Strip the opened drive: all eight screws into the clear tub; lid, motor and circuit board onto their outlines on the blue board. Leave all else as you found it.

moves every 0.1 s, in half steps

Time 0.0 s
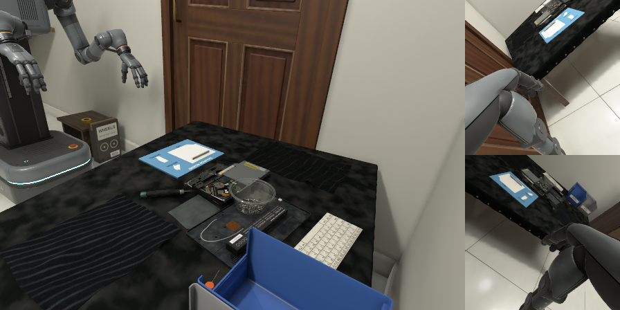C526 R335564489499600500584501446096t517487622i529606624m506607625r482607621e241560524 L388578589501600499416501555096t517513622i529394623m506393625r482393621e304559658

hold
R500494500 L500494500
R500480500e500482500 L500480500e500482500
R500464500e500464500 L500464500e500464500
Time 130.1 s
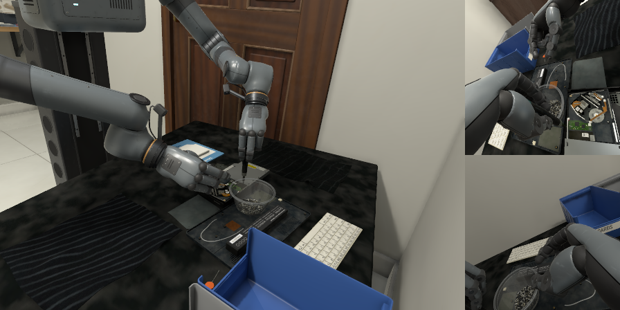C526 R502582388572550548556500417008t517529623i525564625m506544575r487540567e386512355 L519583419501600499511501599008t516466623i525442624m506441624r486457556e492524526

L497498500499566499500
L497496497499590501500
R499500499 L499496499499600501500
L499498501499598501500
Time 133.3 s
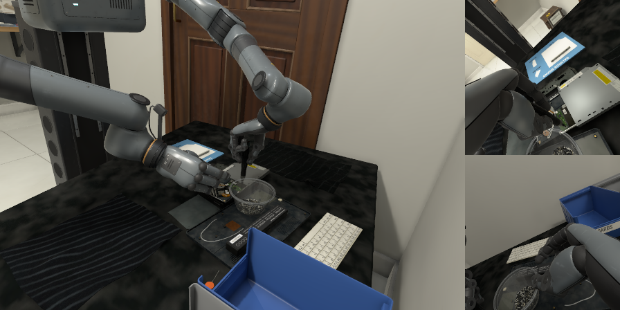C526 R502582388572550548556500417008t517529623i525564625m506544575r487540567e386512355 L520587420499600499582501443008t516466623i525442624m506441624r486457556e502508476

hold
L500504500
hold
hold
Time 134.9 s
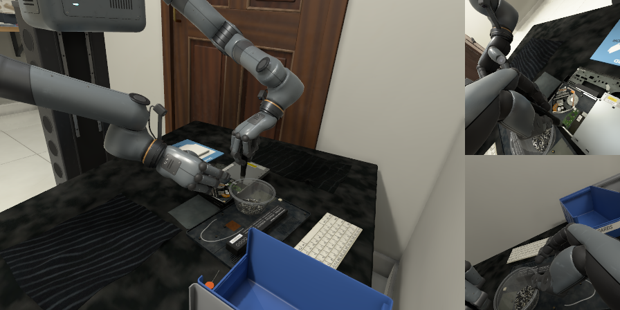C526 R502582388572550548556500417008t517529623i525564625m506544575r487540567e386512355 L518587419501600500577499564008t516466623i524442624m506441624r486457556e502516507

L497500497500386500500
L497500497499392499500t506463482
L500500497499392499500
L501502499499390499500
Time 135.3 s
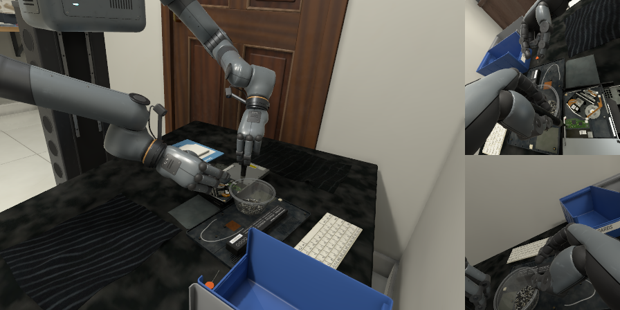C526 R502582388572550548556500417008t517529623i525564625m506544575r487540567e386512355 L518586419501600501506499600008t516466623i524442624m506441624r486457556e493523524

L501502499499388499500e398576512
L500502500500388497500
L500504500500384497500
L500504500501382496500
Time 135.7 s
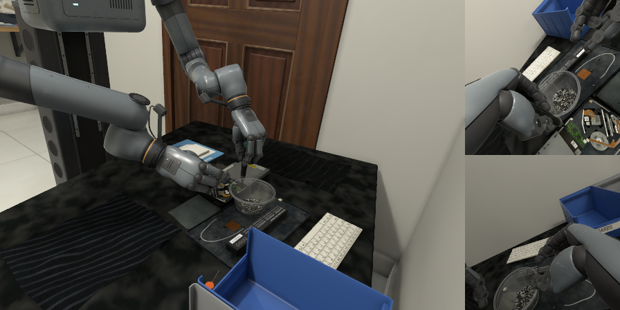C526 R502582388572550548556500417008t517529623i525564625m506544575r487540567e386512355 L518586418500600500430500571008t516466623i524442624m506441624r486457556e471538521

R500500500 L499504499503382497500e416540412
L500504497503382497500e470516414
L501504499501380499500e523496419
L501504501503382497500e552482419
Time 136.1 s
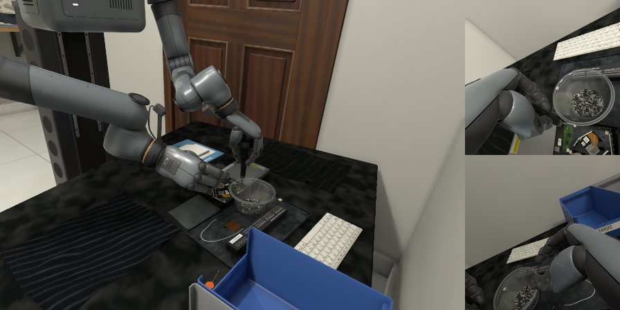C526 R502582388572550548556500417008t517529623i525564625m506544575r487540567e386512355 L518585418499600500400499491008t516466623i524442624m506441624r486457556e463543503

L503498503503398497500e535480419
L504492501501428499500
L501490501501488499500
L499492504501558499500
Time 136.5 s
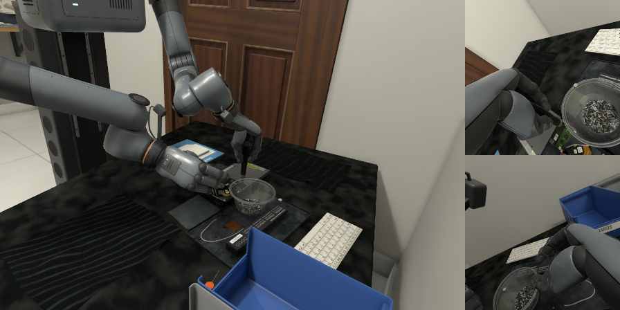C526 R502582388572550548556500417008t517529623i525564625m506544575r487540567e386512355 L519584417500600501407501463008t516466623i524442624m506441624r486457556e467540492

L499496507499598499500
L497498506499610499500
L496498501499612499500
L496498499500612500500e557456601
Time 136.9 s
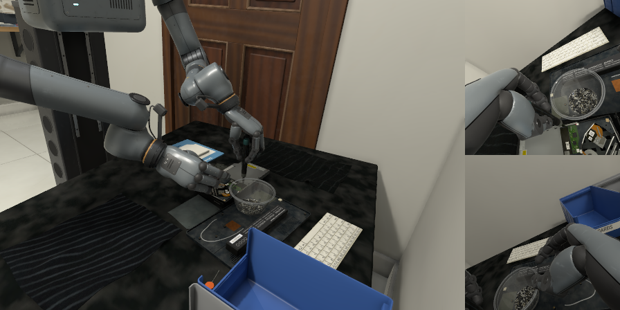C526 R502582388572550548556500417008t517529623i525564625m506544575r487540567e386512355 L518584418502600500409502541008t516466623i524442624m506441624r486457556e474538515

L497498500500612500500
L500498503500614500500e585422570
L500498503500610500500
L501498501500602500500
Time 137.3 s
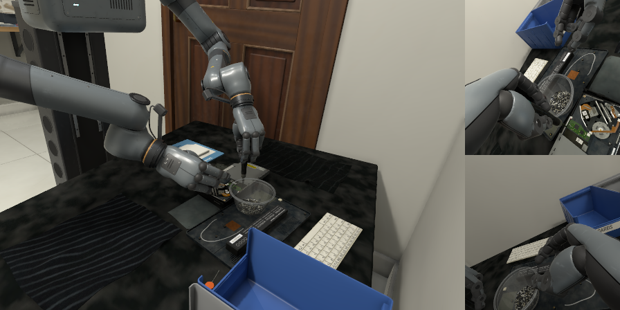C526 R502582388572550548556500417008t517529623i525564625m506544575r487540567e386512355 L517585419504600500469501595008t516466623i524442624m506441624r486457556e491523529

L503496500499596501500
L504496499500586503500
L504494499501580501500
L499496499501578501500
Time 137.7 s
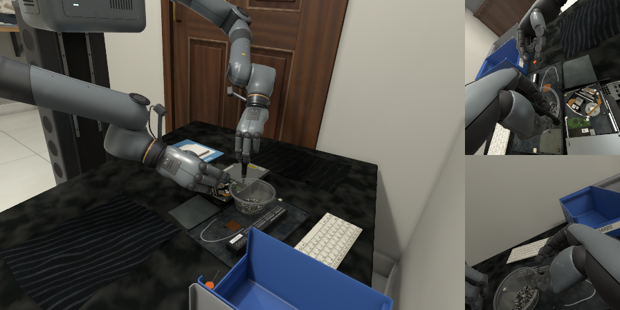C526 R502582388572550548556500417008t517529623i525564625m506544575r487540567e386512355 L518585419504600499532500595008t516466623i524442624m506441624r486457556e508503524

L497496500501582501500
L497496500499588501500
L500498500500598503500
L501500501501606501500
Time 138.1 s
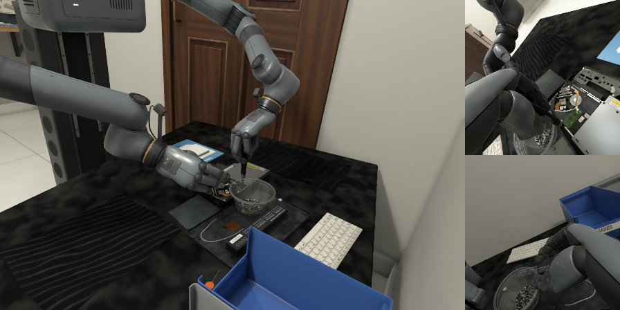C526 R502582388572550548556500417008t517529623i525564625m506544575r487540567e386512355 L518586420503600497585499553008t516466623i524442624m506441624r486457556e511502511

L501498499501612501500e499496390
L501498499503612500500t507463482m500518490
L504496499503612500500
L503498497504608501500e478486391
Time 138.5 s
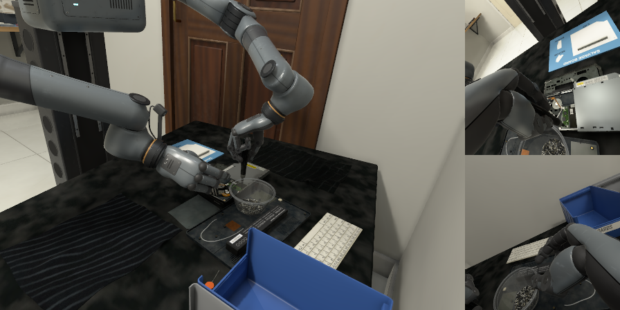C526 R502582388572550548556500417008t517529623i525564625m506544575r487540567e386512355 L519586420500600497596499473008t517466623i525442624m506441624r486457556e510502487

L503500497504582501500
L504502496503550500500
L501504499501524501500
L500504500
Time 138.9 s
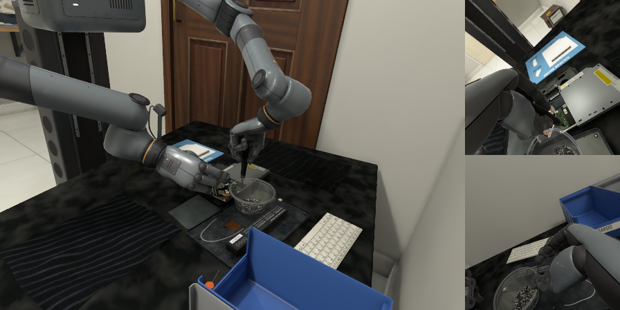C526 R502582388572550548556500417008t517529623i525564625m506544575r487540567e386512355 L520586420499600499582500443008t517466623i525442624m506441624r486457556e506500475

hold
hold
hold
hold
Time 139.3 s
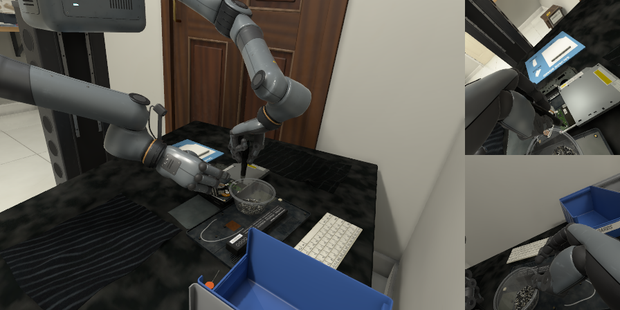C526 R502582388572550548556500417008t517529623i525564625m506544575r487540567e386512355 L519586420499600499583500444008t517466623i525442624m506441624r486457556e506501475

L500496500500502500500
L500494500
L500498500500500500500
L499504501
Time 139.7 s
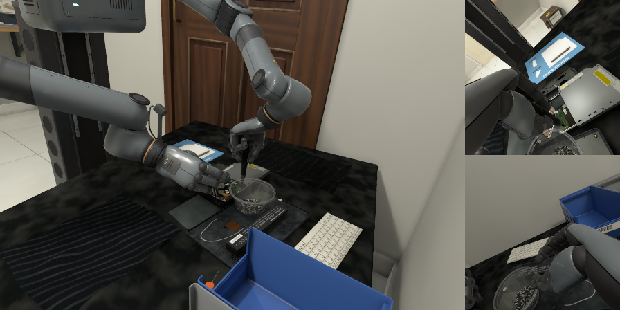C526 R502582388572550548556500417008t517529623i525564625m506544575r487540567e386512355 L520586420499600499582500443008t517466623i525442624m506441624r486457556e506500475

hold
L500502500
hold
hold
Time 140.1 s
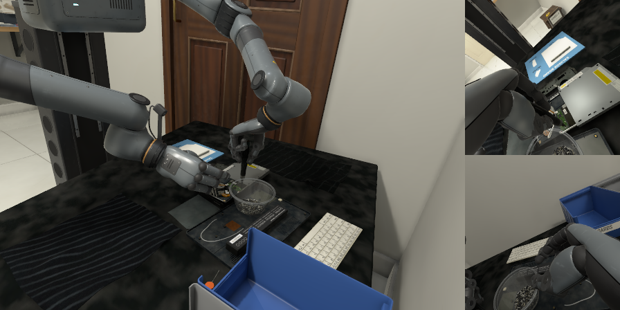C526 R502582388572550548556500417008t517529623i525564625m506544575r487540567e386512355 L519587420499600499582500443008t517466623i525442624m506441624r486457556e506501475

hold
hold
hold
L500496500
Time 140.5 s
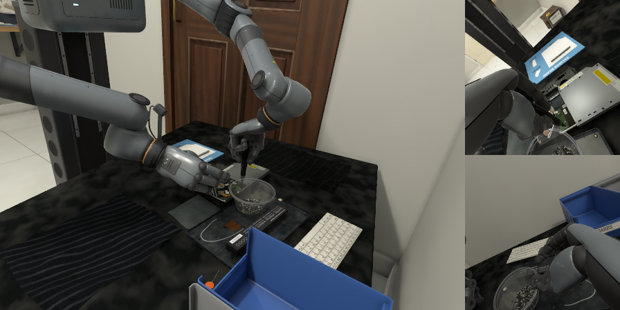C526 R502582388572550548556500417008t517529623i525564625m506544575r487540567e386512355 L519586420499600499582500443008t517466623i525442624m506441624r486457556e506501475

L501494501
L501498501
L500504500
hold
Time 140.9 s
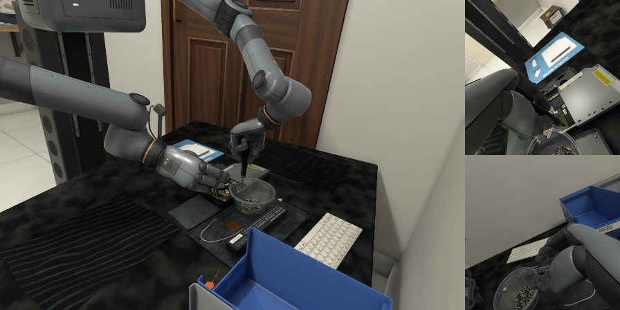C526 R502582388572550548556500417008t517529623i525564625m506544575r487540567e386512355 L520587420499600499582500443008t517466623i525442624m506441624r486457556e506501475

hold
hold
hold
hold
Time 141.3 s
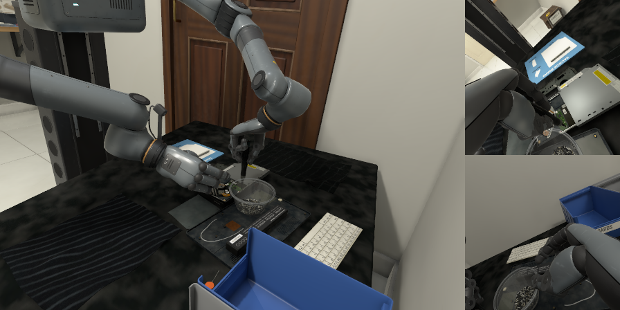C526 R502582388572550548556500417008t517529623i525564625m506544575r487540567e386512355 L520587420499600499582500443008t517466623i525442624m506441624r486457556e506501475

hold
hold
hold
hold
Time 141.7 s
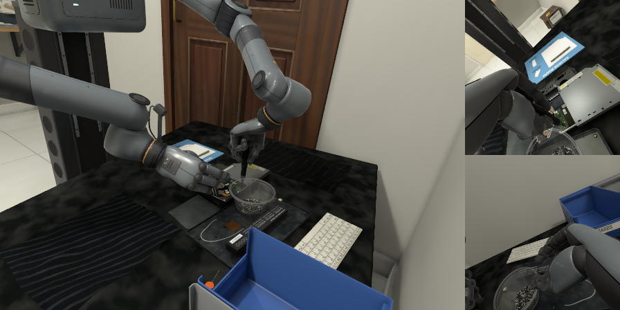C526 R502582388572550548556500417008t517529623i525564625m506544575r487540567e386512355 L520587420499600499582500443008t517466623i525442624m506441624r486457556e506501475

hold
L499502501500480500500
L499504501499456499500e514500528
L497504503499428499500
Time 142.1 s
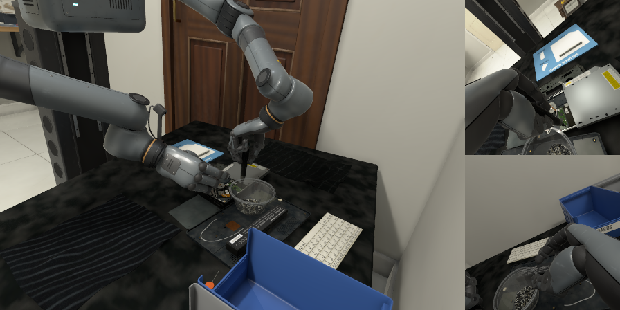C526 R502582388572550548556500417008t517529623i525564625m506544575r487540567e386512355 L519587420500600499593499463008t517466623i525442624m506441624r486457556e507501478

L497502503500402500500
L497500500501390501500e521504604
L497500500500388500500
L496500499500386500500
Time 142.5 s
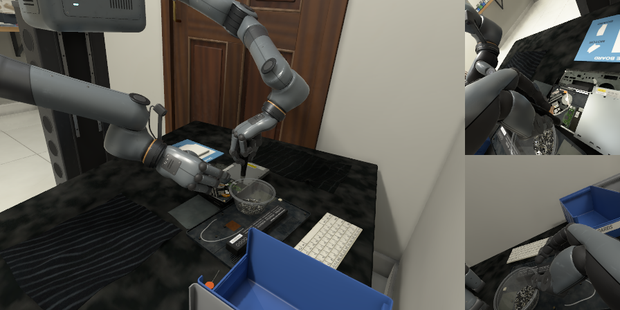C526 R502582388572550548556500417008t517529623i525564625m506544575r487540567e386512355 L518587420501600500591499542008t517466623i525442624m506441624r486457556e512501499

L494500497500390500500e502488603
L496500496499402499500
L496500496499414499500
L499500496499422499500
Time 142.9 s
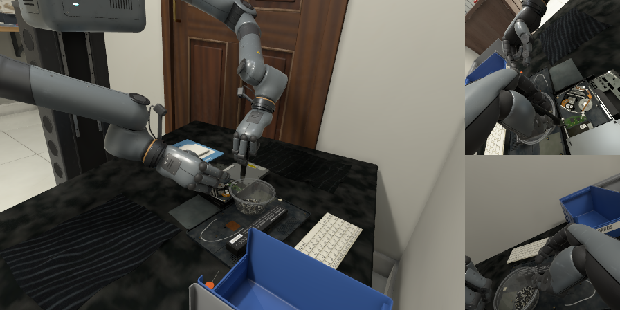C526 R502582388572550548556500417008t517529623i525564625m506544575r487540567e386512355 L518586419502600501541498591008t517466623i525442624m506441624r486457556e512498516

L501500499499426499500
L503500500497428500500
L506500500497424500500e451570544
L507500501499420499500
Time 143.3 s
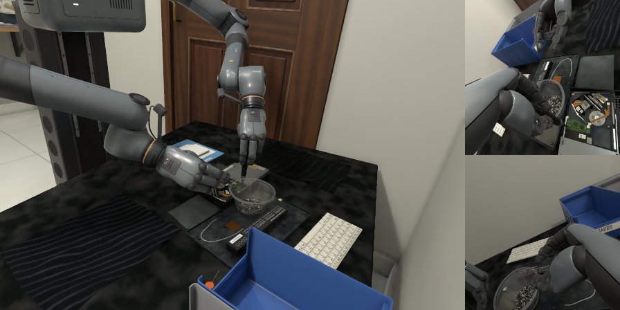C526 R502582388572550548556500417008t517529623i525564625m506544575r487540567e386512355 L518586419500600501486499599008t517466623i525442624m506441624r486457556e506505526

L504500501500406497500
L500502500501394496500
L499500499501388496500
L499500499501386496500
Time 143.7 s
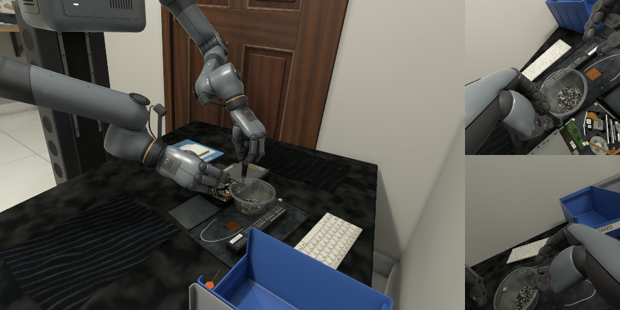C526 R502582388572550548556500417008t517529623i525564625m506544575r487540567e386512355 L519586418500600501420499560008t517466623i525442624m506441624r486457556e489526525

L499502499501386496500e436566417
L499502499503386497500
L500502500503386497500
L497500500501394499500e457520390
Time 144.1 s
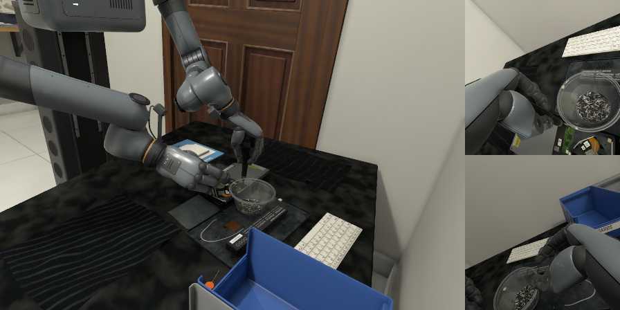C526 R502582388572550548556500417008t517529623i525564625m506544575r487540567e386512355 L519586418499600500402499479008t517466623i525442624m506441624r486457556e476538505

L497494500503418500500
L500490500503456500500
L503490500503524503500
L503496500504584507500e537492576
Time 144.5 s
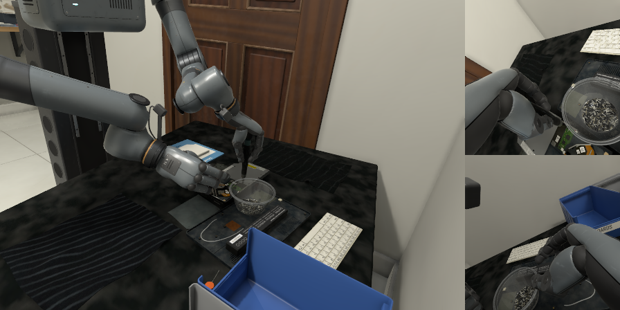C526 R502582388572550548556500417008t517529623i525564625m506544575r487540567e386512355 L519584418498600502404499471008t517466623i525442624m506442624r486457556e473538496

L503498500503610508500
L504498499500616508500e553466600
L503498497497616509500t505463482m500518491
L501498499496616510500
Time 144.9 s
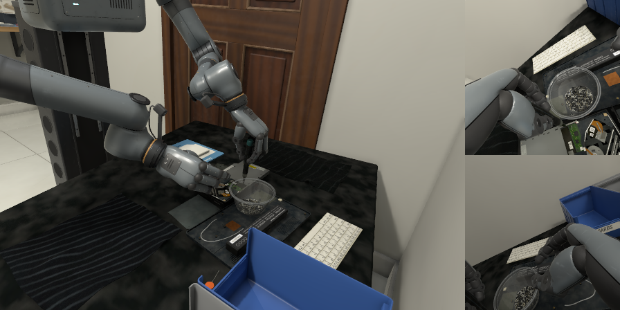C526 R502582388572550548556500417008t517529623i525564625m506544575r487540567e386512355 L520584418496600505416493553008t517466623i525442624m506441624r486457556e484532516

L503498500494616509500e567430566
L504498501493612507500
L504496501492604506500
L506496500492594506500
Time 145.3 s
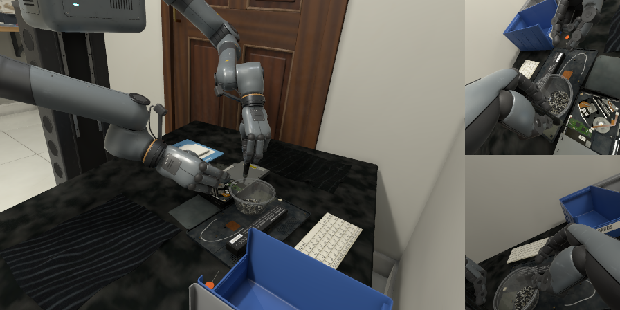C526 R502582388572550548556500417008t517529623i525564625m506544575r487540567e386512355 L520585418496600506471493596008t516466623i525442624m506441624r486457556e499516526

L500496497493592507500
L491496494494590506500
L489498494493592504500
L492498500493596507500
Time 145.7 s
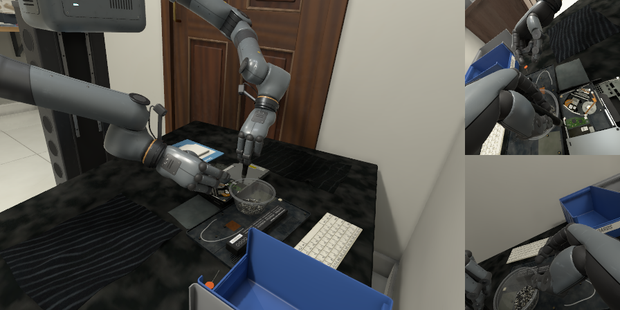C526 R502582388572550548556500417008t517529623i525564625m506544575r487540567e386512355 L519585418497600504545498589008t516466623i525442624m506441624r486457556e508505517

L497498500493600507500
L501498501493608507500
L503500503493612507500
L501498504492616506500
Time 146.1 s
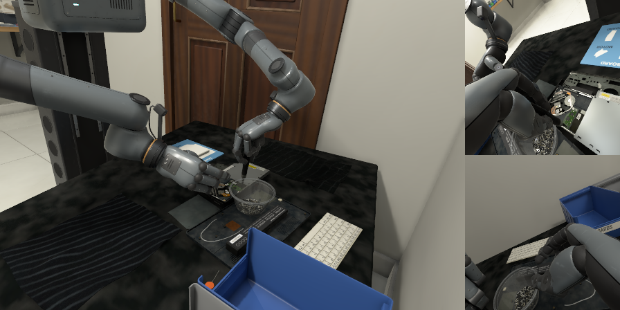C526 R502582388572550548556500417008t517529623i525564625m506544575r487540567e386512355 L520586419496600503596503529008t516466623i525442624m506441624r486457556e509506497

L499498504492616503500e483482386
L497498503493614499500
L497500503493604496500
L494502503496572496500
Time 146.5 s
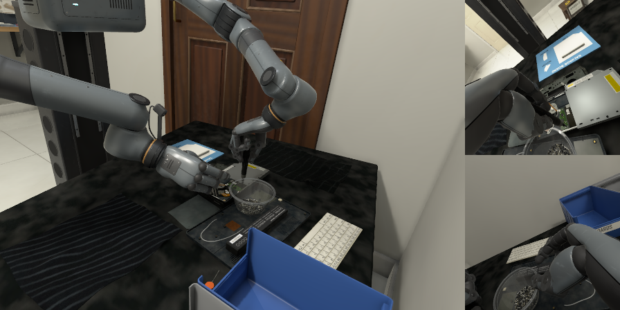C526 R502582388572550548556500417008t517529623i525564625m506544575r487540567e386512355 L520586420498600500588502453008t516466623i525442624m506441624r486457556e505503478

L494504503497540497500
L497504503499516499500
hold
L500500500501500499500
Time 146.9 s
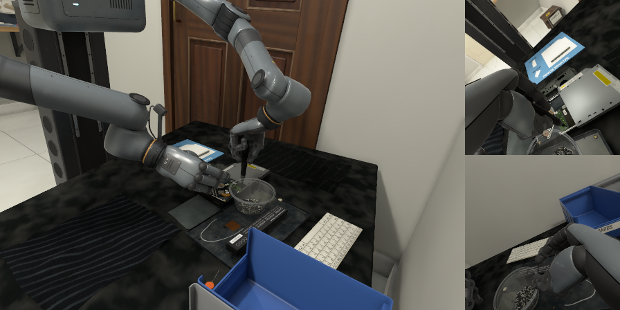C526 R502582388572550548556500417008t517529623i525564625m506544575r487540567e386512355 L519586420499600499582500443008t516466623i525442624m506441624r486457556e505504476

hold
hold
L500500500
hold
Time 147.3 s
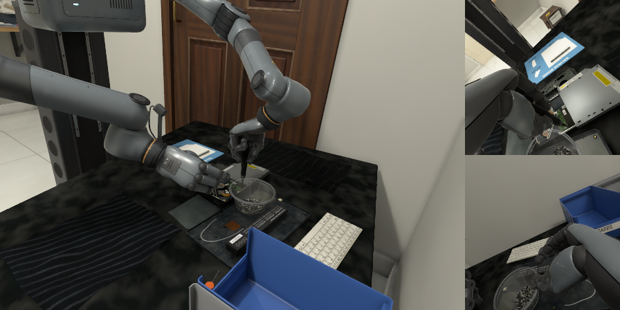C526 R502582388572550548556500417008t517529623i525564625m506544575r487540567e386512355 L519586420499600500582500443008t516466623i525442624m506441624r486457556e505504476

hold
hold
hold
hold
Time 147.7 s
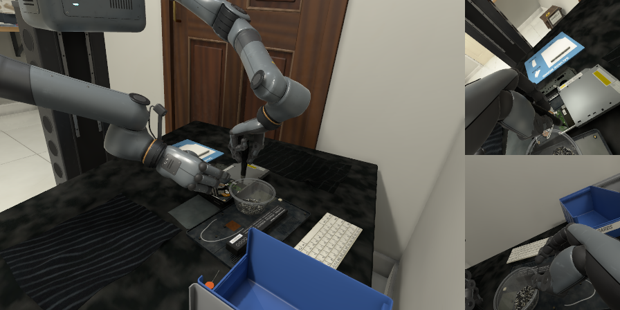C526 R502582388572550548556500417008t517529623i525564625m506544575r487540567e386512355 L519586420499600500582500443008t516466623i525442624m506441624r486457556e505504476

L500496500
L500494500
L499494496
L497498494
